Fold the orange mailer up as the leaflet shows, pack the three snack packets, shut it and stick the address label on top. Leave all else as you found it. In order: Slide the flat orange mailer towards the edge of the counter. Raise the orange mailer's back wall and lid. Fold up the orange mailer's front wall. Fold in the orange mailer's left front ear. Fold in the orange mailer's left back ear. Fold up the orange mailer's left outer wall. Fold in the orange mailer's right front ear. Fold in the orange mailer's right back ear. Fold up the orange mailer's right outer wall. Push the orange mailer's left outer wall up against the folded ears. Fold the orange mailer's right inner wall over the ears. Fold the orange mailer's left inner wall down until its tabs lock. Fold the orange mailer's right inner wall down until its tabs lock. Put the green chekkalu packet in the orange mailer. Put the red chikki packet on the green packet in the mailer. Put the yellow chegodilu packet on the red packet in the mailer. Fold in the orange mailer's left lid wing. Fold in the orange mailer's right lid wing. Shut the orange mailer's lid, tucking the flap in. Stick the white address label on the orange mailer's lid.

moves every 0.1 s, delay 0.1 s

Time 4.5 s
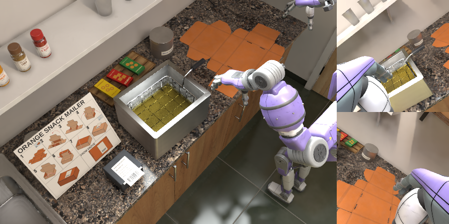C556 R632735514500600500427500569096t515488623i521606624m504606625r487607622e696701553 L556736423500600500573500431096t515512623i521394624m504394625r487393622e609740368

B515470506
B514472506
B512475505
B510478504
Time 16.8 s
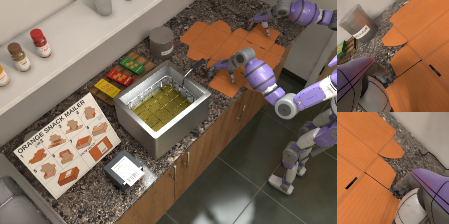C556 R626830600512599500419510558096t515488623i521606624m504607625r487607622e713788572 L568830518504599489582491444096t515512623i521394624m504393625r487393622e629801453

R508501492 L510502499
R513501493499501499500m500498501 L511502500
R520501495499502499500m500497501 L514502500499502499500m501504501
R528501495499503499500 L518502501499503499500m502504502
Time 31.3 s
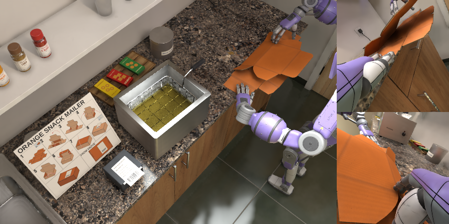C556 R655823576496598479408488462096t515488623i521606624m503610624r488607622e742796568 L591846483503596528488528405032t556396574i527355594m505343598r483353595e640792403

Rm503494503 Lm500504505r499504504
Rm503494503 Li499505506m499505506r499504505
R502520496503499490500m503493503 Lm499506507
Rm503492502 Lm499506508
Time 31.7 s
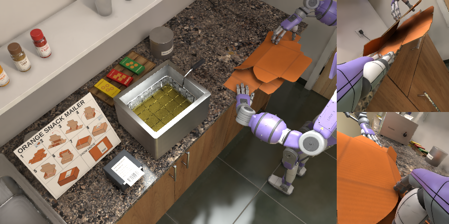C556 R655824575494598481409487461096t515488623i521605624m503610624r488607622e743797567 L591847483503596529488530405033t556396574i527354593m505343597r483353594e640793404

R502519496m503491502 Li499505506m499507508r499505506
Rm503490502 Li499506507m499508509r499506506
Li499506507m499509510r499506506
Ri499487503m504489502 L498506500495499499500i499506507r499506506
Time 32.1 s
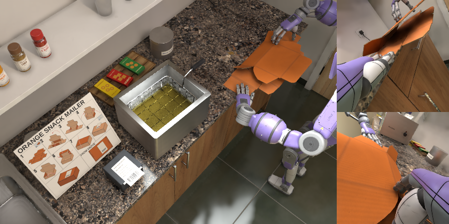C556 R655824575494598482409488461096t515488623i521605624m503610624r488607622e743797567 L591846484502595530488530405032t556396574i527355595m504344599r482354596e640793404

Rm504489503 Li499506507m499509510r499505506
R502517497501499491500m504488503 Lm499509510r499506506
R500512499493501489500 Lm499509510r499506506
R497507502484504487500m504488503 Lm499509510r499505506
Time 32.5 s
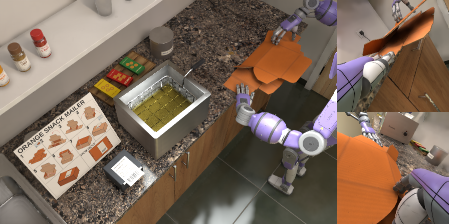C556 R655824575495598481408488462096t515488623i521604624m503609625r488607622e743797567 L591846484503595530488530405031t556396574i527356596m505345600r483355597e640793404

R494502503480507486500m504487502 Lm499510510r499506507
R494498504480509487500i497490502 Lr499505506
R494496505480511489500m501491501 Li498505505m498510510
R493495505479513491500i498494501 Lr498505505
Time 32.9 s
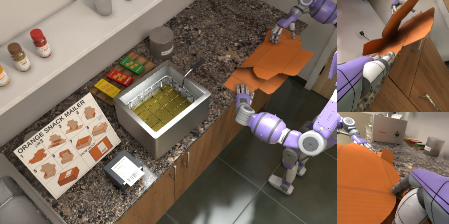C556 R653823575503589455404490473096t515488623i521596626m507602626r488607622e735796569 L591846484503595531488531406030t556396574i528356597m505346601r483355598e640793404

R492495503480515494500m500498500
R491496503481516496500m499501500 Li497505505m497510510
R491498502481517497500i499500500m498505499 Lr498504504
R491499501482517498500i500501500m497508499 Li497504504
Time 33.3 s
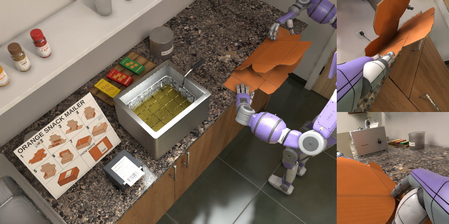C556 R650819576498572430400493496091t515488623i520591627m507598627r488607622e732796568 L591846484503595531488531406030t556396574i527357597m505346601r483356598e640793404

R491500501482518498500i500502500m498507499
R491500502482518499500i500503500 Lr498503503
R490500501482518499500i501504499 Li497504505
R489500501483518498500i501504499
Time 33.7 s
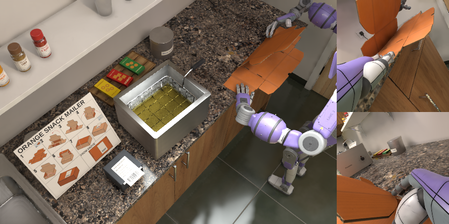C556 R646817576479551416403498523096t515488623i519594627m504606626r488607622e734800563 L591846484503595531488531406030t556396574i527357597m505346601r483356598e640793404

R487498502484518496500i501504499 Li497504504r498503503
R486497504484518493500i501507499
R485494505484517491500i501507498
R485492507485515489500i500506498 L500507498r498502503
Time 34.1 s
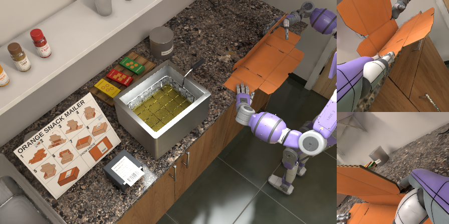C556 R640815577459532415412512547096t515488623i521600626m504606626r488607622e735804557 L591846484503595531487531406030t556396574i527357597m504346601r482356598e640793404

R494490513491510492500 L505495499m497510511
R506489521496505496500 L512482500i498504505
R514488525 L524481502497499499500i500501502m499508508r500500499
R516488525499500499500 L534488504500500500500i502497497m501502501r502499498
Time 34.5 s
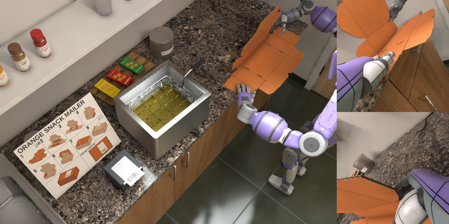C556 R638811583449525418423529557096t515488623i521606624m504606626r488607622e736803558 L593842484503596528489528405025t556396574i524360601m501353609r480358601e641790400

R516489526499501499500 L540494506502501500500i502496496m502496495r502498497
R516489526499501499500 L542497506502501499500m502492493r501498498
R515489525 L541498506502501499500m502492492
R515489524499501499500 L540498506503501499500
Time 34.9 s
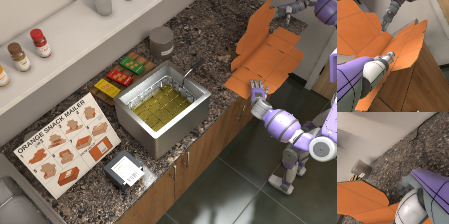C556 R644805594448524418424531557096t515488623i521606624m504606626r488607622e738799565 L609838486503595530488530405028t556396574i526356597m503351607r482356598e649789394

R510493516 L526499504m501498497
L510500501m500497496
Lm500497496
hold
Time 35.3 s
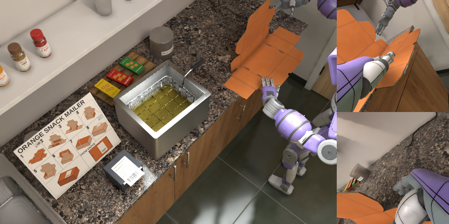C556 R649802601448524418425532558096t515488623i521606624m504606626r488607622e738796569 L621837488504595532487532406029t556396574i526356597m505349605r482355598e655789392

hold
hold
R500502500
R500502500 L501501500
R500502500
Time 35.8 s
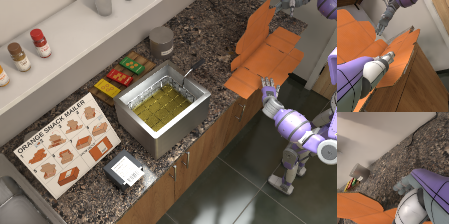C556 R648802601448524418425532558096t515488623i521606624m504606626r488607622e738796569 L621837488504595532487533406029t556396574i526356597m504349606r482355598e655789392

hold
L500501500
hold
R499501500498501499500t500505501i500490501m500495499r500495500 L500501509499498500500
R497503501495503497500t500510501m500490499r500489500 L501501529498496500500
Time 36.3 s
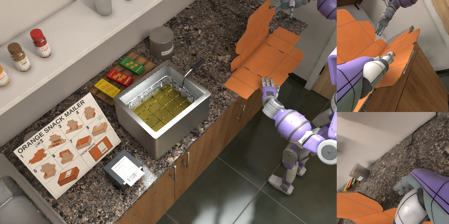C556 R648802601448524418425532558096t515488623i521606624m504606626r488607622e738796569 L621838488504595532488533406029t556396574i526356597m504349606r482355598e656789392

R495505503492505496500t500508501i500492501m500490500r500490500 L502501545497494500500e492525531
R494505504491506496500t500506500r500495500 L502502548496493500500e496529538
R494504503491506496500t500507501i500495501r500498500 L503504542496493500500e500526538
R494504502492506495500t500501500i501500500 L502507531498495501500
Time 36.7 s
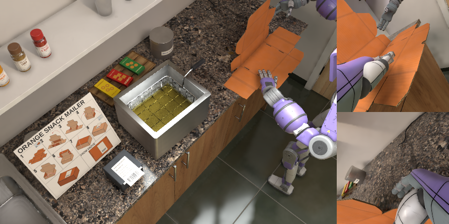C556 R646804602443517420431543558081t515498624i521595625m505595625r488596622e737796568 L621839506501596527497527404029t556396574i526356597m504349606r482355598e653801407

R494505502492506495500i500501500 L502510520499497501500
R494505502491506495500 L502513511500498500500
R494504503491505496500 L501515507500498500500
R494504503491505496500 L501515506500498500500m500497497
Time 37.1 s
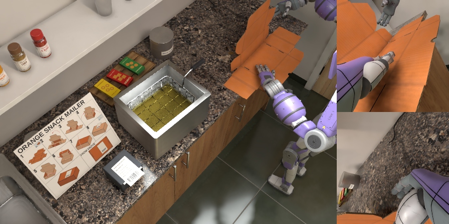C556 R643805603437511423440556558081t515499624i521595626m505595625r488595622e736796568 L622843514500597526501526403029t556396574i526356597m505349605r482355598e655805414

R491504498493505496500t500502500r500499500 L501514504m500499498
R485502488t500509501i500496501m500498500 Li500503503m499500499
R481501479499501499500t500502500i501500500m499500500r500499500 L501507499i500503503m499500500
R479501475t500508501i500495501m500497500 L501506499i501502502m499503503
